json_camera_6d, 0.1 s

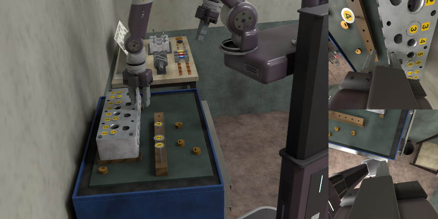R 147 -296 1471, -28 91 30, -45 -40 80, 0. L -86 -28 1284, 7 87 49, -94 -11 33, 42. Base. Camera 736, -8 -87 -48
{"right": {"position": [0.147, -0.296, 1.471], "rotation": [-0.849, -0.092, -0.520, -0.445, -0.403, 0.799], "gripper": 0.000}, "left": {"position": [-0.086, -0.028, 1.284], "rotation": [-0.344, 0.479, -0.808, -0.937, -0.114, 0.331], "gripper": 0.042}, "base": [0.000, 0.000, 0.000]}

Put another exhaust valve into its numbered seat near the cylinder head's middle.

{"right": {"position": [0.147, -0.296, 1.471], "rotation": [-0.849, -0.092, -0.520, -0.445, -0.404, 0.799], "gripper": 0.000}, "left": {"position": [-0.057, -0.008, 1.241], "rotation": [-0.344, 0.475, -0.810, -0.936, -0.108, 0.334], "gripper": 0.042}, "base": [0.000, 0.000, 0.000]}
